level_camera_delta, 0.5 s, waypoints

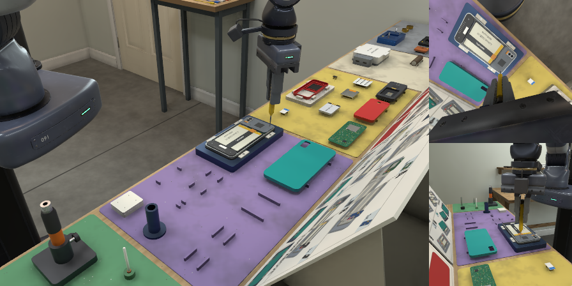R 123 350 709, 0 100 -1, -25 1 97, 11. Base. Camera 449, -1 55 83, 100 1 0

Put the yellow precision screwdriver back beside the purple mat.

R499502498501600500489 B500500500
